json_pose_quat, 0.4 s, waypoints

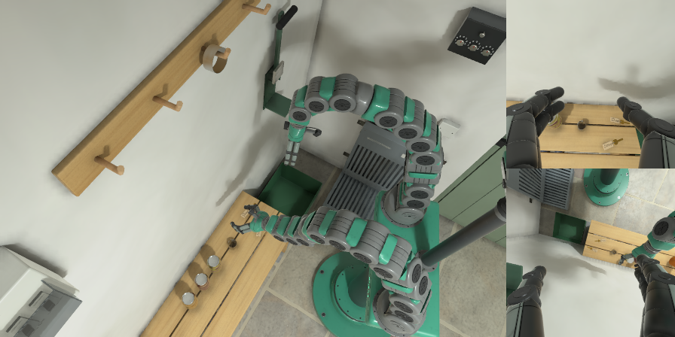R 559 -214 701, 0 0 -100, 0 100 0, 126, tips 0 -75 146, 12 74 147, -12 74 147. L 713 -14 389, 77 -25 -58, -31 -95 0, 77, tips 0 48 146, 12 -46 147, -12 -47 147. Camera 553 539 1864, 10 -47 -88, -97 -23 2
{"right": {"position": [0.559, -0.214, 0.701], "rotation": [0.000, 0.000, 1.000, 0.000], "gripper": 0.126, "thumb": [0.000, -0.075, 0.146], "index": [0.012, 0.074, 0.147], "middle": [-0.012, 0.074, 0.147]}, "left": {"position": [0.713, -0.014, 0.389], "rotation": [0.072, 0.879, -0.140, 0.450], "gripper": 0.077, "thumb": [0.000, 0.048, 0.146], "index": [0.012, -0.046, 0.147], "middle": [-0.012, -0.047, 0.147]}}

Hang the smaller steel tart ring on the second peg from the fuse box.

{"left": {"position": [0.712, -0.004, 0.286], "rotation": [0.071, 0.879, -0.139, 0.451], "gripper": 0.076, "thumb": [0.000, 0.047, 0.146], "middle": [-0.012, -0.046, 0.146]}}
